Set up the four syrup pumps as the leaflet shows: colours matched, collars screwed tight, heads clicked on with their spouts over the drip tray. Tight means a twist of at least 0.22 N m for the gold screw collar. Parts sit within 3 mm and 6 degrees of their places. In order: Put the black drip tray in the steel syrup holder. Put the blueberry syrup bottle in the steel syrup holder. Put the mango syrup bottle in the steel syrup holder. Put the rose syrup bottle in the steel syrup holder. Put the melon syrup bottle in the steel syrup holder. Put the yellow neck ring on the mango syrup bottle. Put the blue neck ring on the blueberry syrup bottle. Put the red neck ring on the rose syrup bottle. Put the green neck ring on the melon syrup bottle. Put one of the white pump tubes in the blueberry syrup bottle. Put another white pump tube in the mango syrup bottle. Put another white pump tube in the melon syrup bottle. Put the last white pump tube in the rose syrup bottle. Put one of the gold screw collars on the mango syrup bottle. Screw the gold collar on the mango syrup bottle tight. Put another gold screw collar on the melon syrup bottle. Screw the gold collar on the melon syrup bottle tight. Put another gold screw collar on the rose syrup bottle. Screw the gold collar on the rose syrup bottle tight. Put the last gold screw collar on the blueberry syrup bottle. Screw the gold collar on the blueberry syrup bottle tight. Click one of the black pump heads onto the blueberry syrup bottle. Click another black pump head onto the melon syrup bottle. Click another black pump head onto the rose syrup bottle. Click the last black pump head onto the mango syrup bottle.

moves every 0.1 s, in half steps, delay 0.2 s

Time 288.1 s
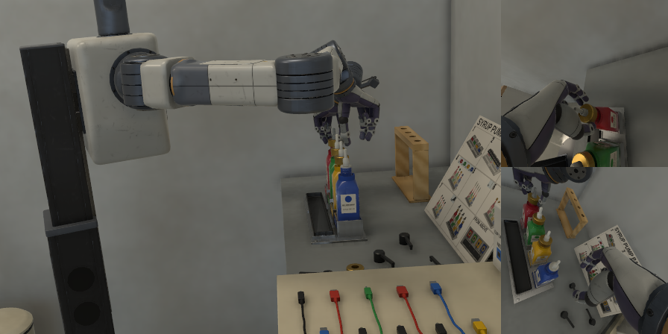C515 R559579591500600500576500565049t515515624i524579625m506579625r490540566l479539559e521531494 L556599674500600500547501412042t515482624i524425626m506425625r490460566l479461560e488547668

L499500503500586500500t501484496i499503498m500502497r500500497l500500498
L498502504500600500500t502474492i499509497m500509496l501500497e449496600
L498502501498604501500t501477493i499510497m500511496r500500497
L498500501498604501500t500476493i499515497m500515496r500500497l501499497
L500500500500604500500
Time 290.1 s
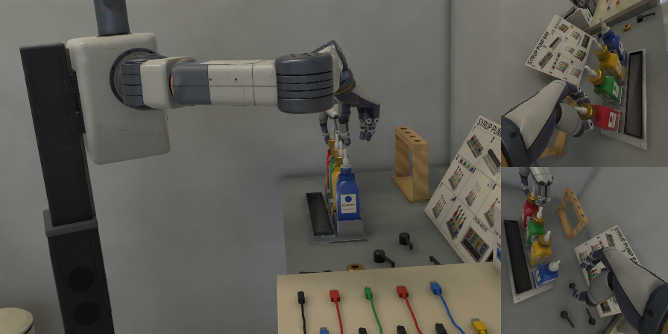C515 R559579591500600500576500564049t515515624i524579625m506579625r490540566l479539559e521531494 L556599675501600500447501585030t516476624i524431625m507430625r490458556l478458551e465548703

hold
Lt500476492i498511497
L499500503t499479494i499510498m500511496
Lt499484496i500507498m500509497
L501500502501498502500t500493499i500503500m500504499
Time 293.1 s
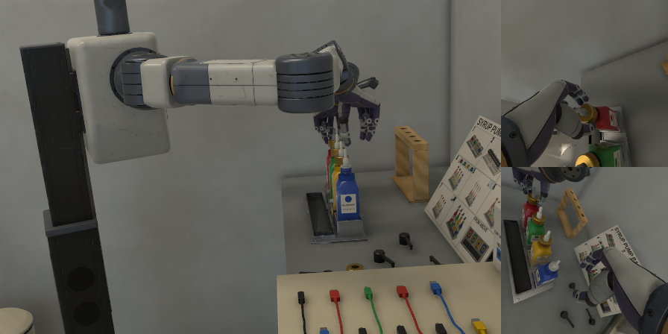C515 R559579591500600500576500564049t515515624i524579625m506579625r490540566l479539559e521531494 L557599675500600500536500407046t515484624i523423625m506423625r490459566l478461559e487546670

hold
L502500499500504500500t500492500i500508500m500508500
L502500499500512500500t500488500i500512500m500512500
L500500500500544500500t500497500i500501500m500501500
L499500503500576500500t501491498i500501499m500501498r500500499l501500499e462504587
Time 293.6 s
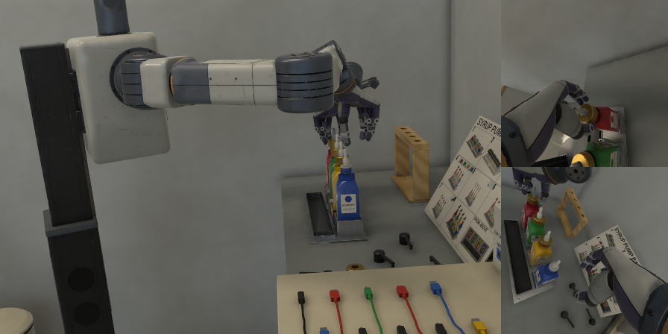C515 R559579591500600500576500565049t515515624i524579625m506579625r490540566l479539559e521531494 L556599675499600500547500412043t515483624i523424625m506424625r490459566l478461559e488545668

L498502504500596500500t501481495i499505498m500505497r500500497l501500497
L497502502500602500500t502474492i499511497m500510496e445488600
L497502499500604500500t501477493m500511497r500500497
L500500500498604501500t500475492i499513497m500514496r500500497l501499498
L501500502498604501500l501499498e434490576
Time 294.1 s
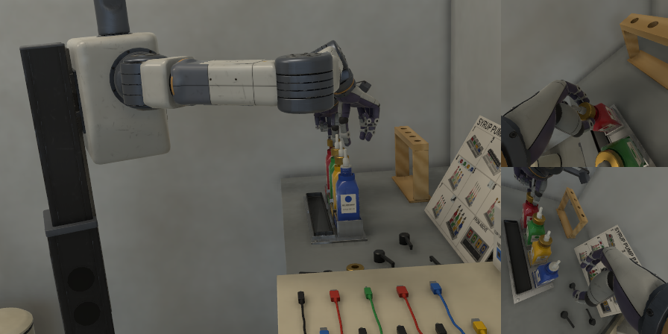C515 R559579591500600500576500565049t515515624i524579625m506579625r490540566l479539559e521531494 L556599675500600501483501401031t517475624i523429625m506428624r490460563l479461557e479545688

L499502503499604498500r500500497l500499498
L498502501499606498500r500500497l500500498e437490561
L498500501497604499500
L499500503498596501500r500499497l500499498e458484535
L502500503499584498500
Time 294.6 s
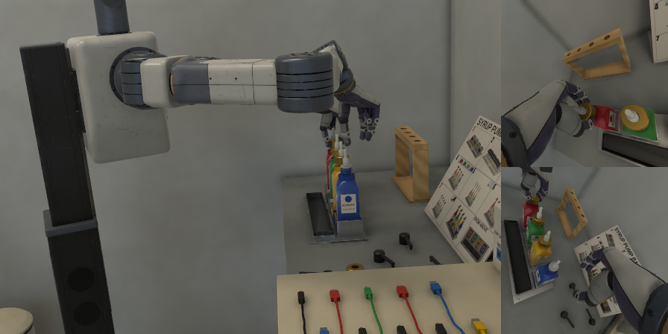C515 R559579591500600500576500565049t515515624i524579625m506579625r490540566l479539559e521531494 L556599674500600501410501456030t517475624i524430625m506429625r490460559l479460554e463543706

L502500503499580498500
L502500503497578499500
L502500503498574501500r499499499l500499499
L502500503498576501500
L501500502498580501500
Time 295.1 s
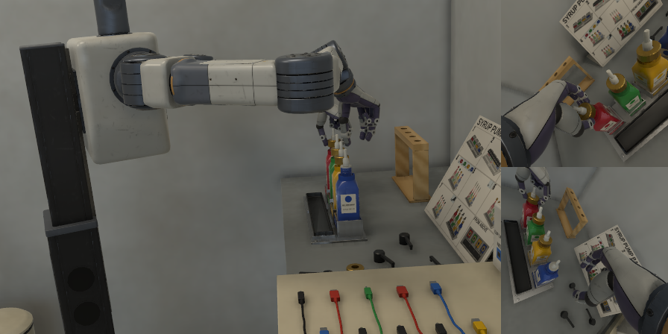C515 R559579591500600500576500564049t515515624i524579625m506579625r490540566l479539559e521531494 L556600674500600501405500533030t517475624i524431625m506429625r490459557l479459552e457542711

L503500501497586499500
L503500501500590500500
L503502501500590500500
L502500499498568501500
L502500499499532503500
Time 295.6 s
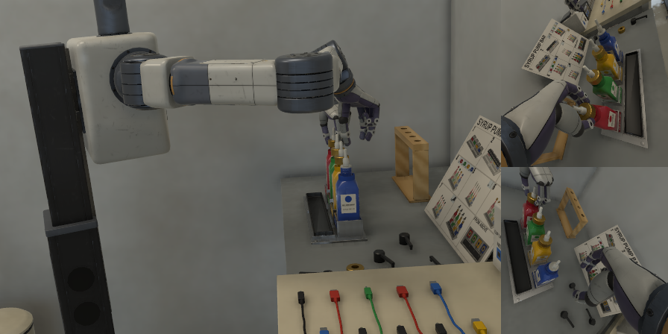C515 R559579591500600500576500564049t515515624i524579625m506579625r490540566l479539559e521531494 L556600675501600500452500588030t517475624i524431625m506429625r490458556l478458551e466547702

L500500500501508502500
hold
L499500503t498483495i499507498m500509497r500499499
hold
Lt499486497i499506499m500507498r500499500
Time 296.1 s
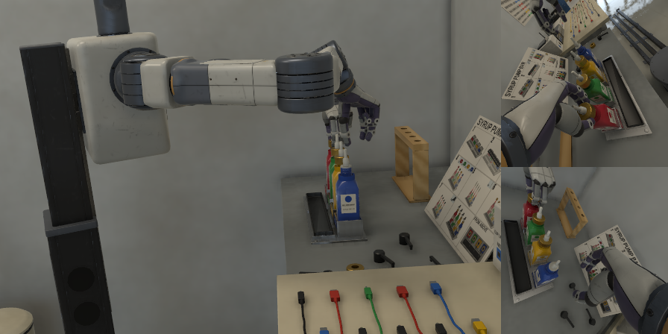C515 R559579591500600500576500565049t515515624i524579625m506579625r490540566l479539559e521531494 L556600674501600499481501598030t517475624i524431625m506429625r490458556l478458551e475546692

L500500500500498500500t500494499i500502500m500503499r500500501
L500500500500490500500t501501500i500499500m500499500r500501500
L501500502500460500500t501502500i500497500m500497500
L501500502500428500500t501504500i500495500m500496500e432504573
L498500501500412500500t499508500i500493500m500494500r500502503l500501501
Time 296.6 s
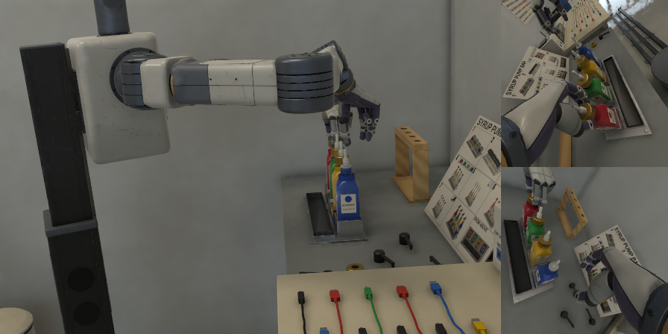C515 R559579591500600500576500564049t515515624i524579625m506579625r490540566l479539559e521531494 L556600674501600499478501598032t516477624i524430625m506428625r490458556l478458551e474546693

L497500499500412500500t499506500i499493500m500496500r500501506l501502505
L499500498499416498500m500499500r500501505l500502504
L501500497499420498500i499500500r500500503l501502506
L501500497499424498500t499500500i500502500r500500502
L499500498500424500500r500500502l501500504
